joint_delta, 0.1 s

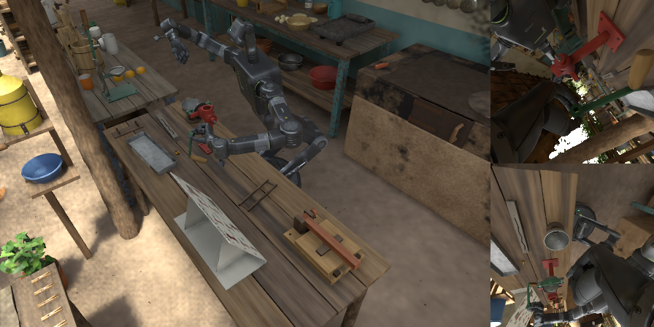R joints 106 71 -61 101 -43 104 -13, 397 -254 331, 20 92 -34, -47 -21 -86, 0, tips 21 44 80, 17 48 124, 6 44 75, -10 40 66, -22 39 60. L joints 97 84 -92 99 -6 64 2, 479 284 230, 74 -66 -12, 67 75 3, 21, tips 17 -28 124, 24 -66 125, 6 -62 125, -10 -43 56, -22 -42 51. Torso joints 184. Base. Camera 668 1556 1171, -24 -70 -67, -93 37 -5

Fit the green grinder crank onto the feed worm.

Rt500500500i500499500m500500500r500500500l500500501 L506523520515475625516485t500478493i498512496m500510496r500500500l501501500 B500500500
